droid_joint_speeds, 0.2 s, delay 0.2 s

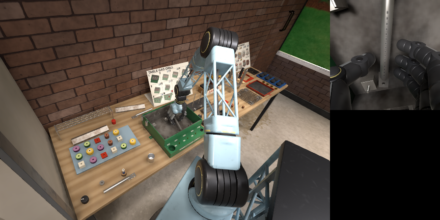R joints 58 52 9 103 -17 27 -91, 474 -505 36, -1 0 -100, 58 81 0, 35, tips 0 -30 176, 30 29 178, 0 28 178, -30 29 178. Torso joints 592. Base. Camera 106 316 947, 37 -63 -68, -82 -57 9

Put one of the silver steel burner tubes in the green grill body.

[0.00, 0.00, 0.00, 0.00, 0.00, 0.00, 0.00, 0.82, 0.000, 0.027, -0.001, 0.000, -0.026, 0.000, 0.000, -0.022, -0.001, 0.000, -0.026, 0.000, 0.000, 0.000, 0.000, 0.00]
